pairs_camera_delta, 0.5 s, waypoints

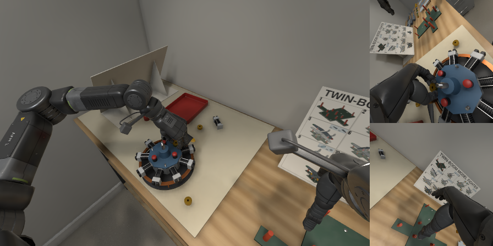R 245 134 304, 8 73 68, 67 -54 51, 96, tips 15 -12 123, 21 106 124, 4 106 125, -13 107 122, -28 104 102. L -33 73 602, 8 55 83, -88 -34 31, 18, tips 15 -29 124, 24 -61 126, 7 -63 126, -10 -41 65, -21 -39 59. Base. Camera 1398, -8 -73 -68

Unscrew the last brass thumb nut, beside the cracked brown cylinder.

R: position x=+0 y=+0 z=+0 | L: position x=+2 y=-1 z=+0 rotation rx=-4.4 ry=-41.6 rz=-38.5 grip=-16 thumb thumb_x=+2 thumb_y=-11 thumb_z=-2 index index_x=-1 index_y=+7 index_z=-2 middle middle_x=-1 middle_y=+5 middle_z=-3 ring ring_x=+0 ring_y=+0 ring_z=-6 little little_x=+1 little_y=+0 little_z=-5 | base forward=+0 left=+0 turn_left=+0.0
